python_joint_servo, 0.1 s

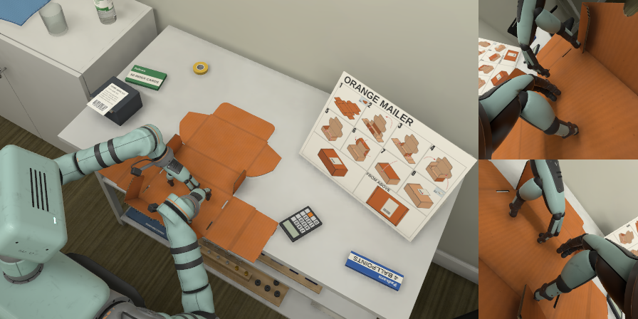R joints 32 12 -29 117 36 -117 75, 483 -71 785, 4 0 -100, 100 7 4, 72, tips 14 -3 105, 17 81 105, 4 82 106. L joints 53 23 -33 85 89 -89 -10, 524 15 765, 1 0 -100, -16 99 0, 57, tips 13 -5 105, 18 -76 105, 4 -73 105. Torso joints 177. Base. Camera 8 -496 1989, 47 29 -84, 52 -85 0
right.servo_j([0.558, 0.208, -0.509, 2.048, 0.629, -2.040, 1.305])
right.gripper.move(0.072)
right.move_thumb(0.014, -0.003, 0.105)
right.move_index(0.017, 0.081, 0.105)
right.move_middle(0.004, 0.082, 0.106)
left.servo_j([0.924, 0.395, -0.579, 1.486, 1.548, -1.551, -0.171])
left.gripper.move(0.057)
left.move_thumb(0.013, -0.005, 0.105)
left.move_index(0.018, -0.076, 0.105)
left.move_middle(0.004, -0.073, 0.105)
torso.move(0.177)
base.move(0.000, 0.000, 0.000)

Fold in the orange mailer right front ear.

right.servo_j([0.672, 0.214, -0.415, 1.934, 0.864, -2.134, 1.305])
right.gripper.move(0.050)
right.move_thumb(0.014, 0.016, 0.107)
right.move_index(0.017, 0.067, 0.106)
right.move_middle(0.004, 0.075, 0.106)
left.servo_j([0.929, 0.402, -0.580, 1.509, 1.549, -1.560, -0.138])
left.gripper.move(0.081)
left.move_thumb(0.012, 0.012, 0.103)
left.move_index(0.018, -0.086, 0.105)
left.move_middle(0.004, -0.095, 0.105)
